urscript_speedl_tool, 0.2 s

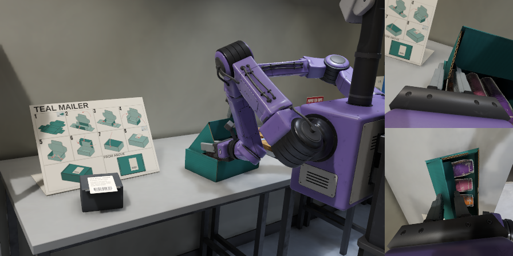R 180 359 1423, -15 97 17, 66 23 -72, 28. L 79 424 1315, -67 18 72, 72 -5 69, 26. Base. Camera 1347, 1 26 96, 100 -5 0

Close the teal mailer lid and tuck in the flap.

speedl(in_tool([0.002, 0.002, -0.003, 0.00, 0.00, 0.00]), a=5) # right
rq_move(157) # right
speedl(in_tool([-0.017, -0.005, -0.102, 0.00, 0.00, 0.00]), a=5) # left
rq_move(184) # left
set_base([0.000, 0.000, 0.00])
